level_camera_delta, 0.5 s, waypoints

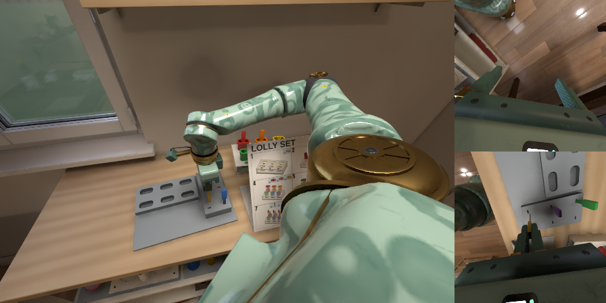R -60 457 341, -1 100 -1, -30 0 95, 7. L -470 617 -275, 0 100 0, -58 0 -81, 110. Base. Head -54 43. Camera 1415, 0 68 73, 100 0 0

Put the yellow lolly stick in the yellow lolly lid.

R573420622500506499493 L500500500 B500500500 E500500
